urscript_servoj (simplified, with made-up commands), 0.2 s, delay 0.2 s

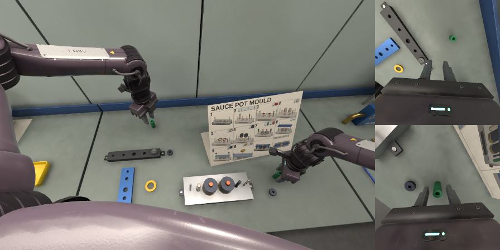R joints 84 57 -121 95 -54 -6 47, 432 -328 897, 0 0 -100, 98 -19 0, 44. L joints 105 45 -125 93 -65 9 29, 510 275 1032, 0 0 -100, 95 -30 0, 28. Torso joints 880. Base. Camera 128 15 1582, 57 13 -81, 21 -98 0
right: servoj([1.4640, 0.9971, -2.1165, 1.6497, -0.9401, -0.1094, 0.8263])
right: rq_move(152)
left: servoj([1.8394, 0.7917, -2.1812, 1.6202, -1.1430, 0.1647, 0.4978])
left: rq_move(191)
set_torso([0.880])
set_base([0.000, 0.000, 0.0000])

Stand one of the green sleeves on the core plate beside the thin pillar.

right: rq_move(231)
